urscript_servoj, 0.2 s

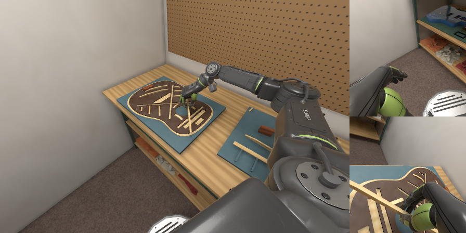R joints 78 64 -82 77 115 -62 -54, 521 -356 969, -1 0 -100, 53 85 -1, 4, tips 16 37 125, 25 55 126, 7 56 125, -10 42 58, -21 41 53. L joints -60 8 14 135 38 -47 1, 146 220 773, -8 -38 -92, -98 -13 14, 96, tips 15 12 123, 21 -106 124, 4 -106 125, -13 -107 122, -28 -104 102. Torso joints 460. Base. Head -29 46. Camera 91 -40 1432, 61 -33 -72, -48 -88 0
servoj([1.3572, 1.1225, -1.4369, 1.3486, 2.0002, -1.0762, -0.9350]) # right
rq_move(244) # right
set_thumb([0.016, 0.037, 0.125]) # right
set_index([0.025, 0.055, 0.126]) # right
set_middle([0.007, 0.056, 0.125]) # right
set_ring([-0.010, 0.042, 0.058]) # right
set_little([-0.021, 0.041, 0.053]) # right
servoj([-1.0513, 0.1338, 0.2505, 2.3649, 0.6594, -0.8243, 0.0222]) # left
rq_move(0) # left
set_thumb([0.015, 0.012, 0.123]) # left
set_index([0.021, -0.106, 0.124]) # left
set_middle([0.004, -0.106, 0.125]) # left
set_ring([-0.013, -0.107, 0.122]) # left
set_little([-0.028, -0.104, 0.102]) # left
set_torso([0.460])
set_base([0.000, 0.000, 0.0000])
set_head([-0.4998, 0.7976])

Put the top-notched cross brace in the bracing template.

servoj([1.3699, 1.1059, -1.4562, 1.3749, 1.9086, -0.9796, -0.7250]) # right
rq_move(255) # right
set_thumb([0.018, 0.045, 0.123]) # right
set_index([0.023, 0.050, 0.124]) # right
set_middle([0.006, 0.053, 0.123]) # right
set_little([-0.021, 0.041, 0.052]) # right
set_base([0.000, 0.000, 0.0003])
set_head([-0.4975, 0.7972])
